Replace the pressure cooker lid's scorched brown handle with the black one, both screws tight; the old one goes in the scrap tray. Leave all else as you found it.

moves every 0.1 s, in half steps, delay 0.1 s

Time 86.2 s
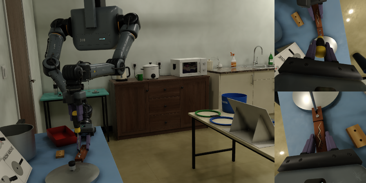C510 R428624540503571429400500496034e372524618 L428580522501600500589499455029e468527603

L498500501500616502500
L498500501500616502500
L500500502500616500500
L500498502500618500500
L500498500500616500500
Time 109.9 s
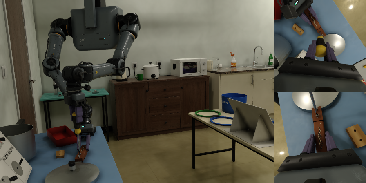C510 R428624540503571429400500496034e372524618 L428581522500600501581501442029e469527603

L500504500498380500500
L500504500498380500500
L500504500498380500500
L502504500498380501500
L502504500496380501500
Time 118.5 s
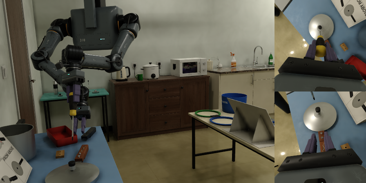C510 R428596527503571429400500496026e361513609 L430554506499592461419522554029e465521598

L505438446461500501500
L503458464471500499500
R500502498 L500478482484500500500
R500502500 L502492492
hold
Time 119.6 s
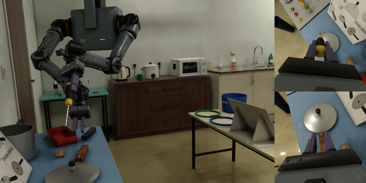C510 R428596526503571429400500496026e361513609 L431544496499579438419535546029e463524602

R502550500e504544501 L500550502e499544504
R500550500e504544501 L500548500e497544503
R500544500e500542500 L500544500e500542502
R499538498e500540500 L500540500e500540500
R498534500e498538500 L500536500e500538498
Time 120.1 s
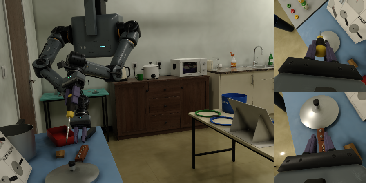C510 R428609526503571429400500496026e362524609 L431557496499579439419535546029e463536603

R500524500e492534498 L500524500e504532493
hold
L500498498
hold
hold
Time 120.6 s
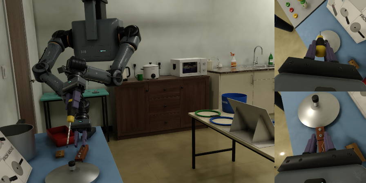C510 R428613525503571429400500496026e361530609 L431560496499579438419535546029e464542602

hold
R500504490
R501508478
R503514464
R503518455
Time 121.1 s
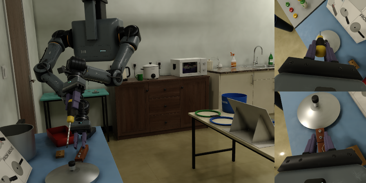C510 R428615522503571429400500496026e363530608 L431561496499579438419535546029e464542602

R504518460
R503518472
R501516486
R499510494
R499506498
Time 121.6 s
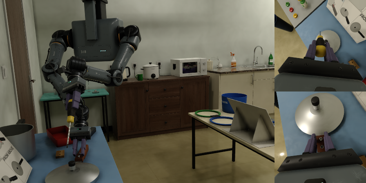C510 R429619514503571429400500496026e375531608 L431561496499579438419535546029e464542602

hold
hold
R502500500500500500474
hold
hold
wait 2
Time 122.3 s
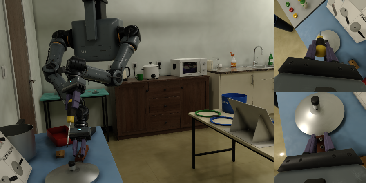C510 R429620514503571429400500496024e376531608 L431561496499579438419535546029e464542602

hold
hold
hold
R500482500
R500464500
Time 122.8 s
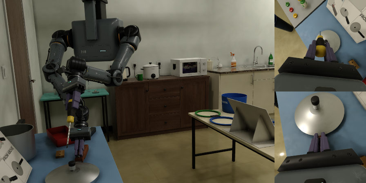C510 R429619514503571429400500496010e376531608 L431561496499579438419535546029e464542602

R496454507500494500500
R494456517500486500500
R487472536500476500500
R485490554500464500500
R482502568500458500500
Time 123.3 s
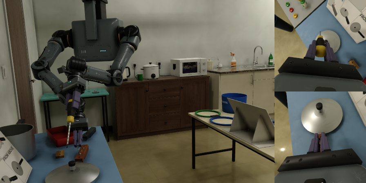C510 R427609520512570430402500482010e361527606 L431561496498579438419535546029e464542602

R483504572502456500500
R483502572502456500500
R482500574500454498500
R482502576500454498500
R480502575500454500500
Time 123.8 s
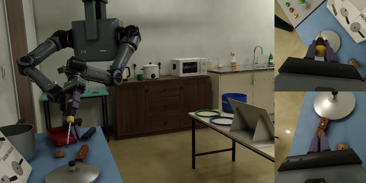C510 R422610540539571441417500444010e338520610 L431561496498579438419535546029e464542602

R480502573500454500500
R480500573500454498500
R480502575500456498500
R480502575500456500500
R480502575500454500500
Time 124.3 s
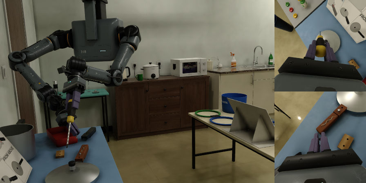C510 R417610561560571462447500415010e324513615 L431561496498579438419535546029e464542602

R478500575502454500500
R475502576502454500500e473486516
R477500577500456500500e478490515
R476502572500458500500e480492516
R479500561500462500500e487496511
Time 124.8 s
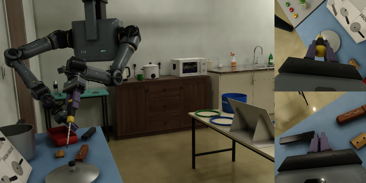C510 R411610582570571490487499401010e317508619 L431561496498579438419535546029e464543602

R486500542502474499500e493494504
R492502523502486500500
R498502510
hold
R500500500500500500500
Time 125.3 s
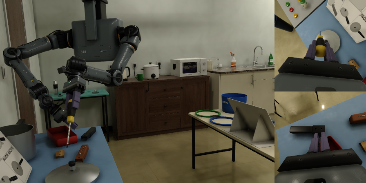C510 R408610591570571503504500400010e315506620 L431561496499579438419535546029e464543602

hold
hold
R510502502
R523504508
R541508516
R556512522
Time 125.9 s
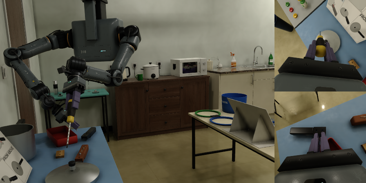C510 R411611592570571503504500400010e316507619 L431561496499579438419535546029e464542602

R554514521
R543514517
R524516510
R510516502
R500516500
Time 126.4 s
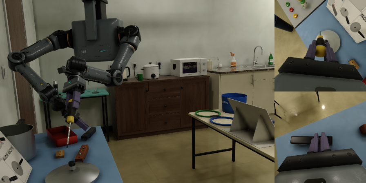C510 R423615596571571503504500400010e323514617 L431561496499579438419535546029e464542602

R498514500
R500510500
R500506500
hold
hold
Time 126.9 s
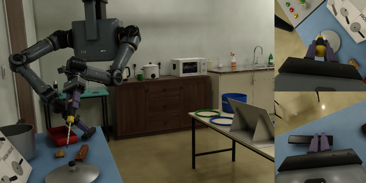C510 R422618596571571503504500400010e323515617 L431561496499579438419535546029e464542602

hold
R500508500
R500512500
R500508500
R500502500500500500510
hold
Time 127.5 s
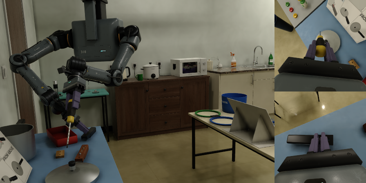C510 R422619596571571503504500400010e324516617 L431561496499579438419535546029e464542602

hold
hold
hold
hold
R500480500500500500506
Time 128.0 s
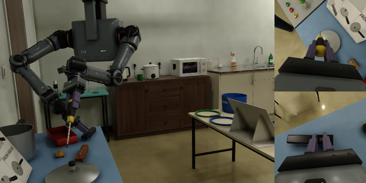C510 R422619596571571503504500400020e324516617 L431561496499579438419535546029e464542602

R501462496500502500500
R500460473500510500500
R502470449500518500500
R502486414500532500500
R503500385500546500500
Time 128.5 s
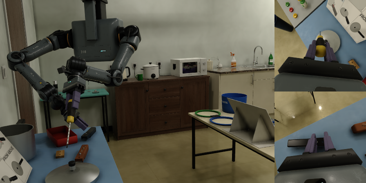C510 R423611588570571495494500400026e322513617 L431561496498579438419535546029e464543602

R503506369500552500500e527520490
R502506365500554500500
R500506362498554500500
R500506366498554500500
R497506376500550500500
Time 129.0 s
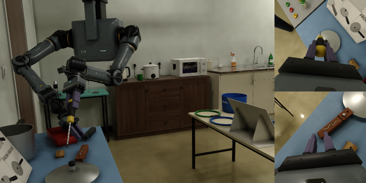C510 R423613552560571463447500415026e329518614 L431561496499579438419535546029e464542602

R498504388500544502500
R498502423498532501500
R500502459498518500500
R499502485500508500500
R499500496
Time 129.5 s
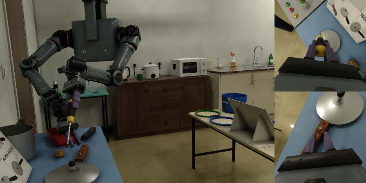C510 R422614531547571447425500434026e341523610 L431561496499579438419535546029e464542602

hold
hold
R506502493
R514506483
R526510469
R530514462
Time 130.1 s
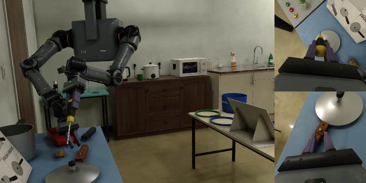C510 R423614529546571447424500435026e344524609 L431561496499579438419535546029e464542602

R526516467
R520516478
R512516486
R506512493
R501506496
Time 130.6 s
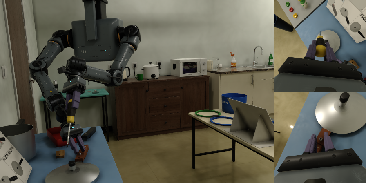C510 R430619521546571447424500435026e357527607 L431561496499579438419535546029e464542602

R500502498
hold
hold
R500500500500500500474
hold
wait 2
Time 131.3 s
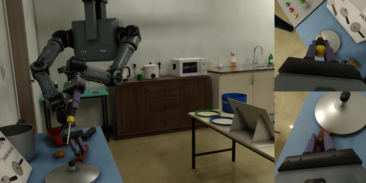C510 R430620521546571447424500435026e359527607 L431561496499579438419535546029e464542602

hold
hold
hold
hold
R500482500
R500464502
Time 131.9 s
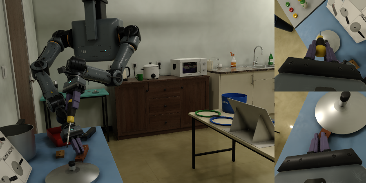C510 R430619521546571447424500435010e359527607 L431561496499579438419535546029e464542602

R497454514500502500500
R492456533
R488472565500504500500
R484492591500508500500
R482502609500510500500
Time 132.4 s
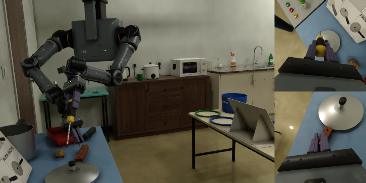C510 R428609531544571445422500437010e345523608 L431561496498579438419535546029e464542602

R480504615500510500500e437506538
R480502615500510500500
R480502615500510500500
R480504615500510500500
R480502615500510500500
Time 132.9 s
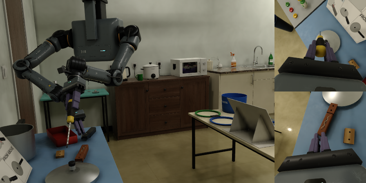C510 R423609563539571441417500445010e328525619 L431561496498579438419535546029e464542602

R480502615500510500500
R480502615500510500500
R480504615500510500500
R481504611500510500500e491540553
R484502593498508500500e495548563
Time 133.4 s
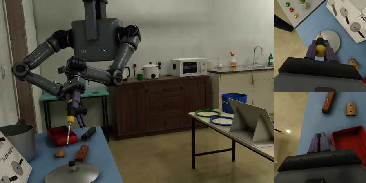C510 R417610594533571438412500453010e320530631 L431561496498579438419535546029e464542602

R485502568498506500500e497544563
R493502537e500528541
R499502512
hold
hold
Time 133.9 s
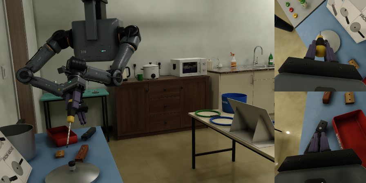C510 R415610607531571437410500456010e319538644 L431561496499579438419535546029e464543602

hold
R502502490
R506504475
R513506456
R517508440
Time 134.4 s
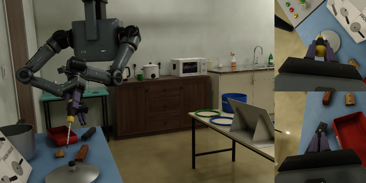C510 R416611604531571436410500456010e319538643 L431561496499579438419535546029e464543602

R520510435
R519510437
R513512454
R507514473
R503516488
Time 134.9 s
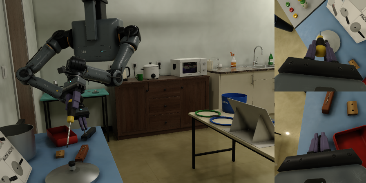C510 R421614588531571436410500456010e323537636 L431561496499579438419535546029e464543602

R501516496
R500514500
R500512500
hold
R500502500
